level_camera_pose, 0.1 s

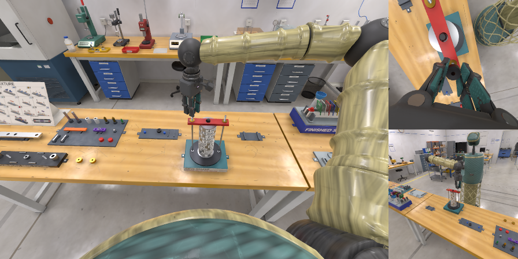R -10 421 526, 0 100 -1, -61 -1 -79, 27. Base. Head -15 46. Camera 781, 0 72 69, 100 0 0
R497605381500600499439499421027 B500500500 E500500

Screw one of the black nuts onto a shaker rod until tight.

R497605381500600499439499421015
